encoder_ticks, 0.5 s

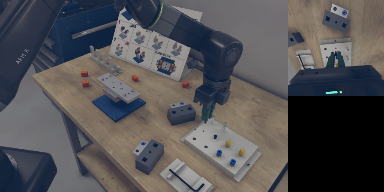R joints 54 58 63 0 59 -107, 372 -542 894, 0 1 -100, 79 -61 0, 9. Torso joints 494. Base. Camera -166 -437 1386, 77 13 -63, 16 -99 -1
2664,2704,2766,2050,2723,835,9,494,0,0,2048

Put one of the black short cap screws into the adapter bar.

2608,2651,2846,2049,2697,755,0,494,0,0,2048
